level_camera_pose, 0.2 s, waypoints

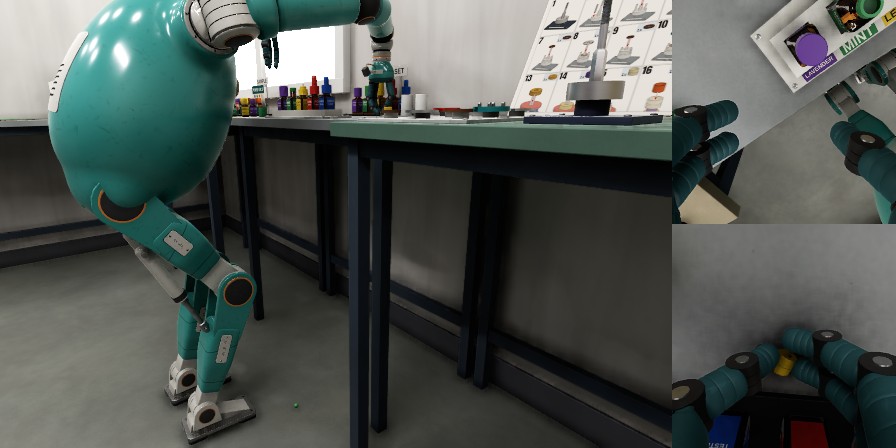R 147 5 1356, 0 100 0, -71 0 71, 4, tips 0 -12 145, 12 7 145, -12 12 147. L -214 -154 1410, 0 100 0, -7 0 -100, 60, tips 0 40 146, 12 -37 147, -12 -38 147. Base. Camera 883, 0 28 96, 100 2 0
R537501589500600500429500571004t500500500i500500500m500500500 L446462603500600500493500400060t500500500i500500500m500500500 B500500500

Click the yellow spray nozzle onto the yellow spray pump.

R532501587500600500412500548000t500502499i500502500m500495498
